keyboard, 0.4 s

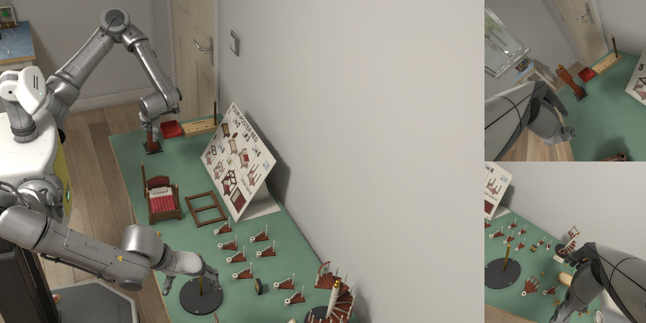R -111 1065 793, 0 100 0, 97 0 25, 104, tips 9 -10 133, 25 112 135, 7 113 135, -11 113 131. L -308 1125 1521, -1 100 -2, 38 -1 -93, 12, tips 15 -30 135, 16 -71 135, 7 -47 80, -11 -43 71. Base. Camera 1376, 2 63 77, 100 -3 0

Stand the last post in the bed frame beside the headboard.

L> d45 f1 w87 e7
